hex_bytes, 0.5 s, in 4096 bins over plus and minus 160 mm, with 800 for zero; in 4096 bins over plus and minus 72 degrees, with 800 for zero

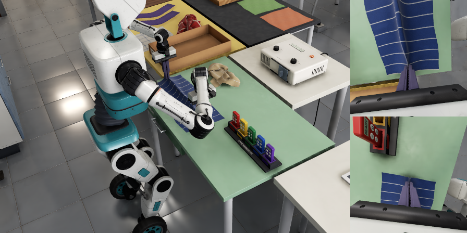R 32 1216 1406, 1 100 1, -90 1 -44, 2. L -156 1216 1789, 1 100 0, -90 1 -44, 2. Base. Camera 1999, -6 65 76, 100 9 0

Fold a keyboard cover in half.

82E7B6325800800800FB88297DA321800800800FB8800800800
